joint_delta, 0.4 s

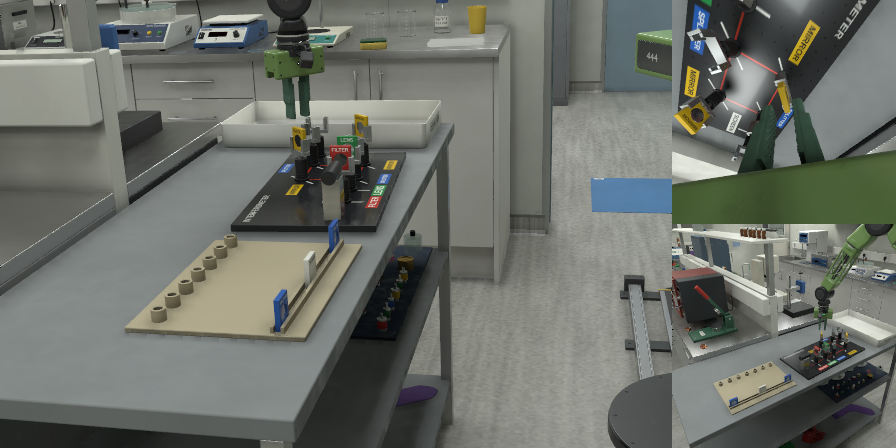R joints 17 52 98 0 30 -125, 864 -253 144, 0 0 -100, 95 30 0, 22. Torso joints 849. Base. Camera 1320 1566 546, -26 -91 -32, -95 29 -6

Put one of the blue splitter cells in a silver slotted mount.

R500500500500500501500 B500501506
